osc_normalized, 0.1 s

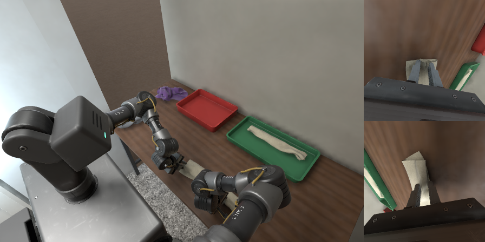R 452 -88 849, 56 1 -83, -83 -1 -56, 20. L 450 189 850, 56 1 -83, 83 1 56, 21. Base. Camera 98 -310 1755, 44 58 -68, 73 -67 -9

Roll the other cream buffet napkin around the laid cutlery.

[0.001, -0.001, 0.004, 0.000, 0.000, 0.000, 0.64, -0.001, 0.002, 0.004, -0.007, 0.003, 0.000, 0.62, 0.000, 0.000, 0.000]
